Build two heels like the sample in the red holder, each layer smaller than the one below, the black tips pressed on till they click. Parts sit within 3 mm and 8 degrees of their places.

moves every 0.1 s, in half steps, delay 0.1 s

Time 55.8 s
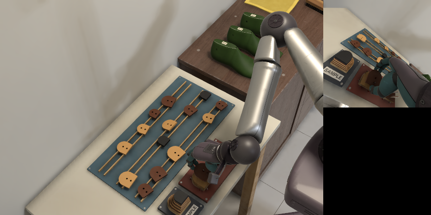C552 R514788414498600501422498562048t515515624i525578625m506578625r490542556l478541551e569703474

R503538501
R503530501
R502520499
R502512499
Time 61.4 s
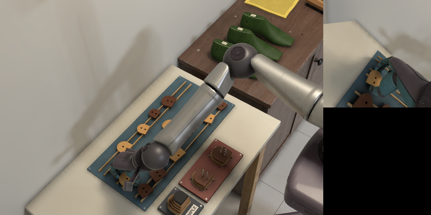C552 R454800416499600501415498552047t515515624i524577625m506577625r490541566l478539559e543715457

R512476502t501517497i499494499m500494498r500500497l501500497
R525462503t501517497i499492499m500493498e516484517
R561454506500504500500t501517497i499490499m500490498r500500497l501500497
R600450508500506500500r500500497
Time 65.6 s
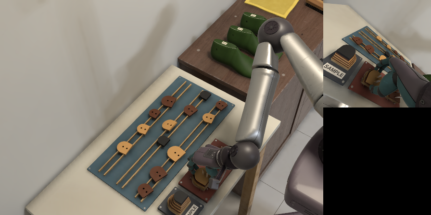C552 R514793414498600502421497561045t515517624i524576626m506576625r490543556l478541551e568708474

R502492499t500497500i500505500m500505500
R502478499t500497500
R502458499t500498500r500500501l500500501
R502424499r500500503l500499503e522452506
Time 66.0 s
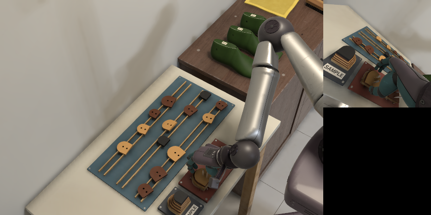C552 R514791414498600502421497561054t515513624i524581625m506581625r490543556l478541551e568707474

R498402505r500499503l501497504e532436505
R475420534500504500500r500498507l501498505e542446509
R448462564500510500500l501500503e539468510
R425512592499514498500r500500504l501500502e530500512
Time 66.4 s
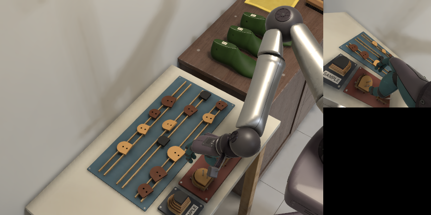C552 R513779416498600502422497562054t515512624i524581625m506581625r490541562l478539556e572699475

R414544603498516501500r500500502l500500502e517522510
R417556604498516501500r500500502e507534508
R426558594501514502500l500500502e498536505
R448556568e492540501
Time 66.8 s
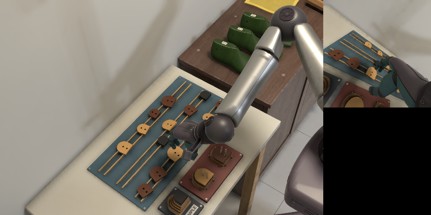C552 R499785432499600501427499569054t515512624i524581625m506581625r490540565l478539558e576700477

R469550540501506502500
R488536518
R496518506
hold
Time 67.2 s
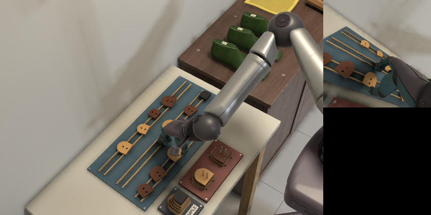C552 R493792439499600501430498571054t515512624i524581625m506581625r490541566l478539559e575706477

hold
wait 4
R501498497
hold
hold
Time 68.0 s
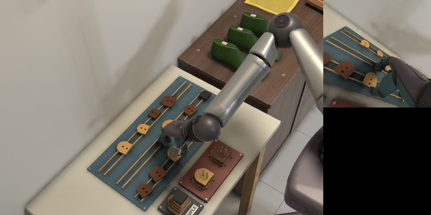C552 R493793439498600501430498571054t515512624i524581625m506581625r490541566l478539559e575706477

hold
hold
R502516499
R502532499500498500500
R502542499
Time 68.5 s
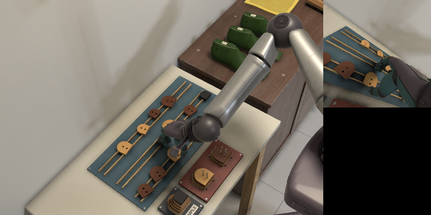C552 R493794439499600501430498571054t515512624i524581625m506581625r490541566l478539559e574707477

R502536499
R502524499
R502512499
hold
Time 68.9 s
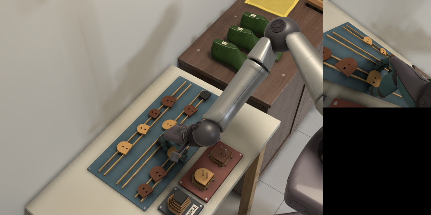C552 R493799439499600501429498571054t515512624i524581625m506581625r490541566l478539559e573710477

hold
hold
hold
Rt500505500i500495500m500495500
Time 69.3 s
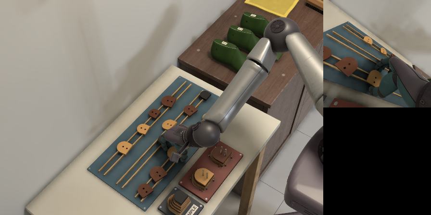C552 R493800439498600501429498571054t515512624i524581625m506581625r490541566l478539559e573710476

R504498499
Rt500505500i500495500m500495500
Rt500502500i500499500m500499500
Rt500509499i499496499m500497499r500500499l501500499
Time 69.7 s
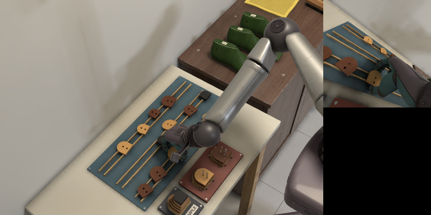C552 R493800439499600501429498571047t515515625i524577626m506577625r490541566l478539559e573710476

Rt501516497i499493499m500494498r500500497l501500497
R502496499t501518497i499492499m500492498
R502490499t501518497i499490499m500491498r500500497l501500497
R505478502r500500497e510494503
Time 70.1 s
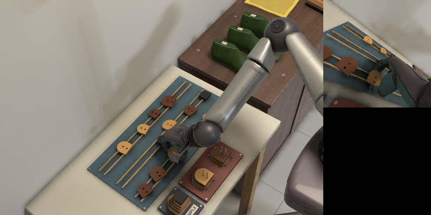C552 R493800439499600501429498571045t515517624i524577625m506577625r490540563l479539557e573710477

R514466503l501501498
R543452505500496500500r500500497l500501498
R574440503500492500500
R603432504500488500500r500501497l500500498e602434519
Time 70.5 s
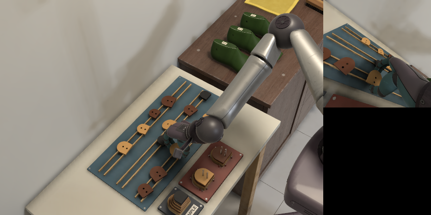C552 R497794440498600501429498570045t515517624i524576626m506577625r490540560l479540554e576707477

R620428504500486500500e624430515
R622432503500486500500e632430508
R611442503500486500500r500501498l500501499e626434497
R584470501e595458496
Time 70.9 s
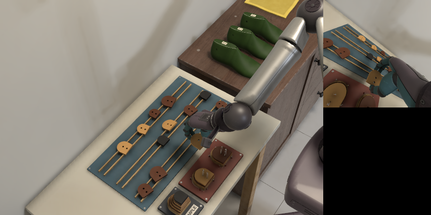C552 R515783440498600501424497565045t515517624i524576626m506577625r490541558l479540552e594697480

R556496501499494498500e561484497
R530510499
hold
hold
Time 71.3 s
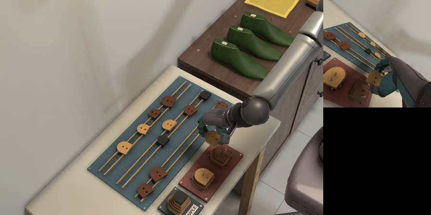C552 R524781441498600501421498562045t515517624i524576626m506577625r490542556l478541551e606692480

hold
hold
R515498488
R526498474500498500500
R535500464
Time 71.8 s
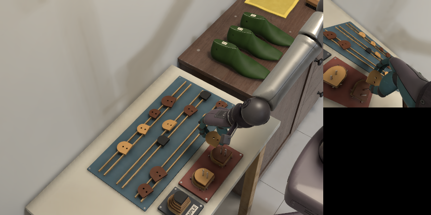C552 R525782440499600501421498562045t515517624i524576626m506577625r490542556l478541551e606692480

R537502464e503514503
R528506472e502516506
R517506483
R508508493
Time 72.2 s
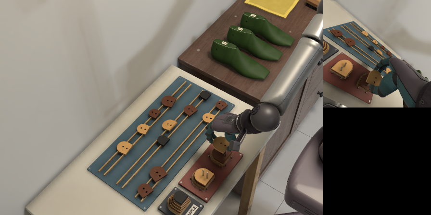C552 R530782435499600501421498561045t515517624i524576626m506577625r490542556l478541551e607693480

R503508497
R501512497
R502512499
R502516499
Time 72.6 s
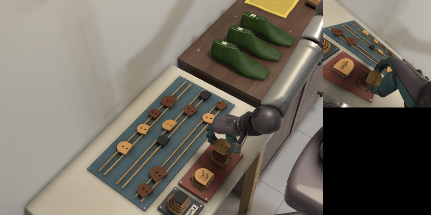C552 R530784434499600501421498561045t515517624i524576626m506577625r490542556l478541551e606695480

R502518499
R502526499
R502532499
R502534499e497534508
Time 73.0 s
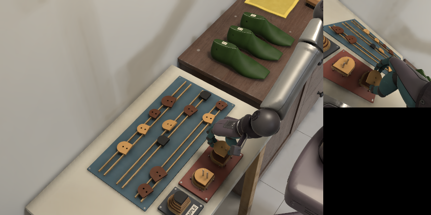C552 R530787434499600501421498561045t515517624i524576626m506577625r490542556l478541551e605697481

R501532497
R501524497
R501518497
hold
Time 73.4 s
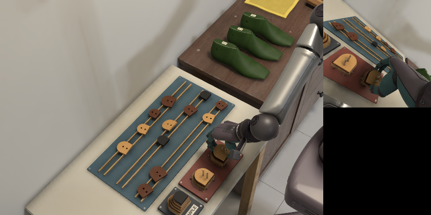C552 R530792434499600501421498561045t515517624i524576626m506577625r490542556l478541551e604703482

hold
hold
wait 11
R502498499t500510499i500495499m500495499r500501500l500501500
Rt500501500i500499500m500499500r500500499l500501500
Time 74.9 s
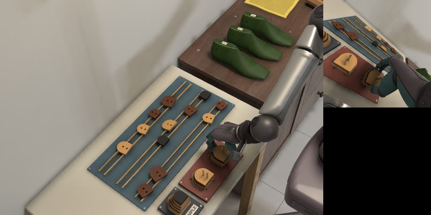C552 R530793434499600501421498561045t515517624i524576626m506576625r490542556l478541551e604704482

R502496499t500498500i500502500m500502500r500499500l500499500
R502492499t500497500i500504500m500504500r500499500l500499500
R502478499
R502458499t500498500i500503500l500500501e514464497
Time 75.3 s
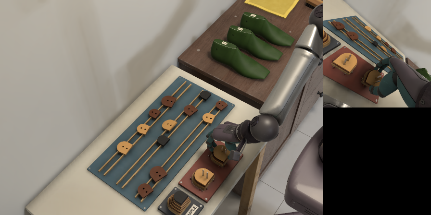C552 R530793434499600501421498561050t515514624i524578626m506579625r490541556l478541551e604703482

R500424500t500499500r500500503e522432489
R496398506500498500500i499500500r500499504l501499505e537408479
R475410536500496500500r500499507l501499504e544410476
R450442569500492500500e541432479
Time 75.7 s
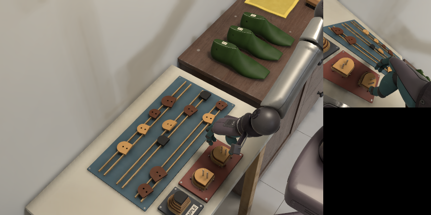C552 R530783435499600501421498561053t515513625i524581626m506581625r490541559l478540553e607694480

R429482602500488500500r500500504l501499503e530464488
R416508619499486503500t500501500e509490494
R413524627501486502500r500500502l500500502e493504503
R412532630501486502500l500500501e474512506
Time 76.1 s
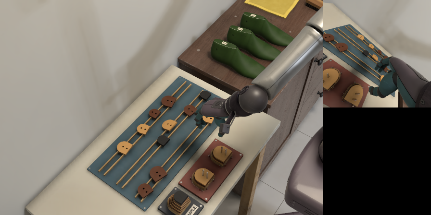C552 R520777448499600501418499557053t515513625i523581626m506581625r490540565l479539558e612686478

R412534630501484502500l500500501e462514507
R412534630501484502500l500500501e451516507
R412534630501486502500e442516506
R411534628501486502500e431520504
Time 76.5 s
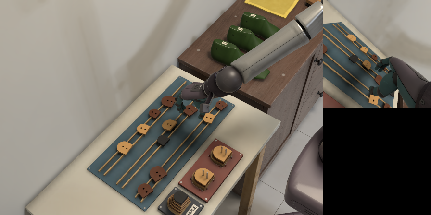C552 R506782469499600500413499549053t515513625i523581626m506581625r490540566l479539559e606687478

R415532622501486502500e428524503
R425530609503488501500e432534503
R446534580503492501500e448536504
R467538547e465540505
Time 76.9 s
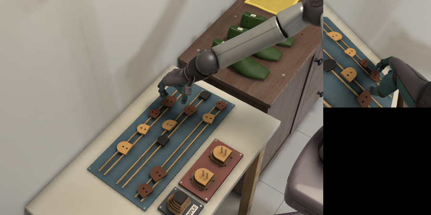C552 R492787489499600500410499543053t515513625i523581626m506581625r490540566l479539559e595690479

R487530520e480528504
R497518508
hold
hold
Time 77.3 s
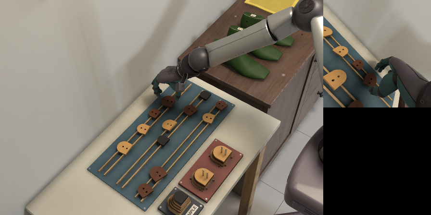C552 R488792495498600501409498541053t515513625i523581626m506581625r490540566l479539559e591695479

R501500497500498500500
hold
hold
hold
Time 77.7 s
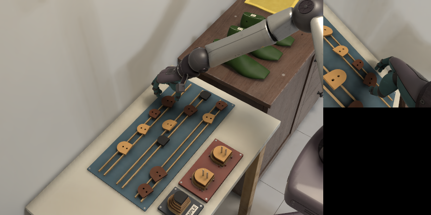C552 R488793495498600501409498540053t515513625i523581626m506581625r490540566l479539559e591696479

hold
R500514500
R499530498
R499540498
R499536498
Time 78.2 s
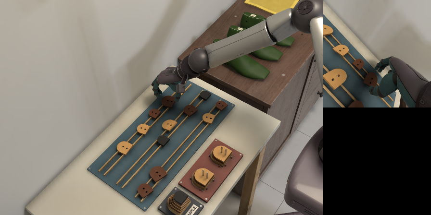C552 R488795495498600501408498540053t515513625i523581626m506581625r490540566l479539559e590697480

R502524499
R502512499
hold
hold
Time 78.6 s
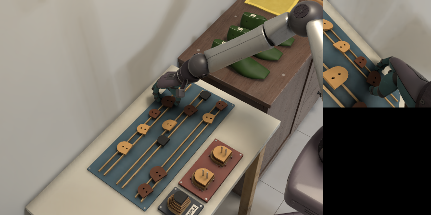C552 R488799495498600501408498540053t515513625i523581626m506581625r490540566l479539559e589700480

hold
R503498497t500505500i500495500m500495500
hold
Rt500505500i500495500m500495500
Rt500499500i500495500m500495500
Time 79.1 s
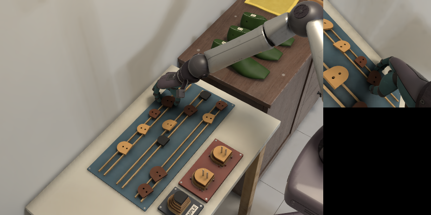C552 R488800495498600501408498540046t515516625i523577626m506577625r490540566l479539559e589700480

R501494497t500506499i500497499m500498499
R501490497t501513498i500496499m500496499r500500497l500501498
R505478491t501520496i500494499m500495498l501500497
R512468482500502500500t501518497i499493499m500494498r500500497l501501497
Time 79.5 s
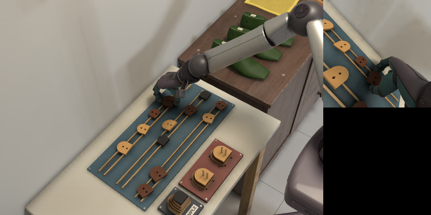C552 R488799495498600501408498540043t515517624i524575625m506575625r490540565l479539559e589699480

R531462453500506500500t501518497i499490499m500491498r500500497l501501498e534470499
R553462423500512500500t501517497l500500498e555476502
R572464394500514500500i499490498r500500497l500500498e568486503
R583466379500516500500e572492503
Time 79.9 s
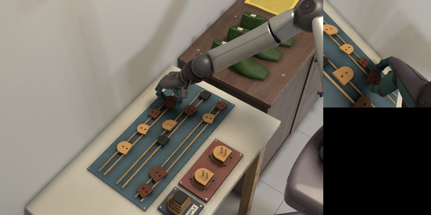C552 R492794489499600501410498543041t515519624i524575626m506575625r491540561l479540555e594695480

R586466371500516500500t502517497r499500497l500501498e567496501
R588466368500518500500e558498500
R588466368500518500500e545500499
R588468368500518500500r500501498l500501498e530500499
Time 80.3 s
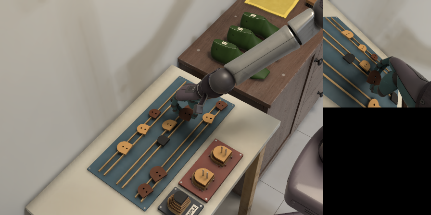C552 R505789469498600501414498551041t515518624i524575625m506575625r490540558l479541553e605694480

R583470374500516500500e517500500
R577474385499514498500e505502502
R563478408499512498500r500502499
R546484432499508498500
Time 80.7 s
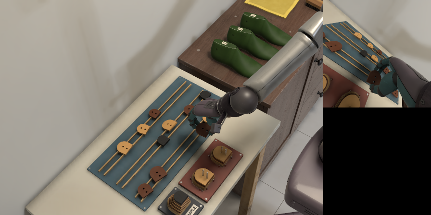C552 R517784452498600501419497558041t516518624i524575625m506574625r490541556l478542551e610695480

R529492458
hold
hold
R503498497
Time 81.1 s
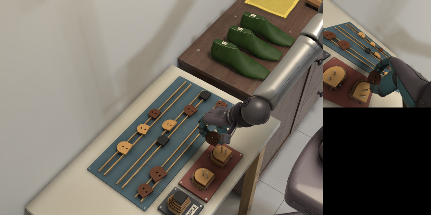C552 R524782441498600501421498562041t516518624i524575625m506574625r490543556l478542551e608695480

hold
hold
hold
R514500486500502500500
R526500474
